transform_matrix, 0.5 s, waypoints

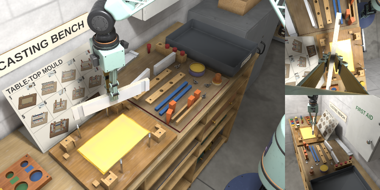R 702 447 220, 0 0 -100, -95 33 0, 17. Camera 85 977 996, 47 -54 -70, -76 -65 0
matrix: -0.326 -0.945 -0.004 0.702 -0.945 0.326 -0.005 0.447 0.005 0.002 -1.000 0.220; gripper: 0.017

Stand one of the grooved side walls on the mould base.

matrix: -0.031 -1.000 0.003 0.725 -1.000 0.031 0.000 0.516 0.000 -0.003 -1.000 0.203; gripper: 0.011
